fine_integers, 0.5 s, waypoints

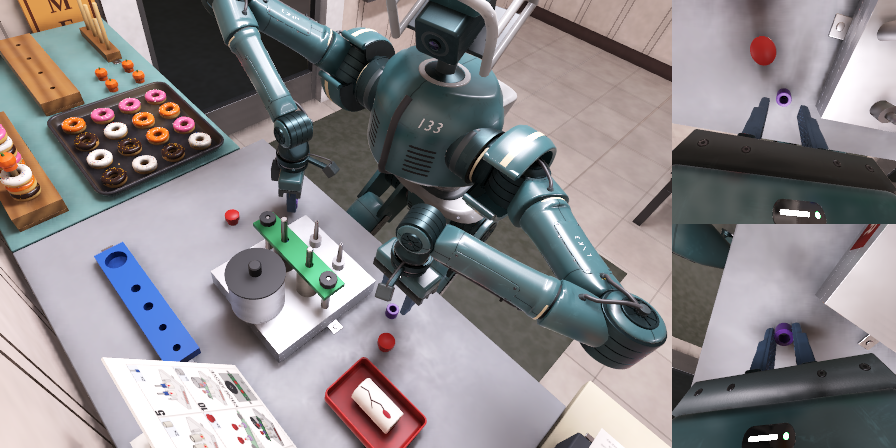R 300 -123 24, 0 -1 -100, 70 72 -1, 23. L 310 216 60, 0 1 -100, 2 -100 -1, 40. Base. Camera 716 426 771, -46 -45 -76, -76 64 8
30044,-12301,2435,-11807,-29112,100,2324,31020,21608,5960,-31352,-288,61,4025,0,0,0

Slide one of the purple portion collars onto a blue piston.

37345,-3997,18398,-11819,-29127,92,5,31008,21611,5962,-31352,-288,60,4025,-14,-9,0
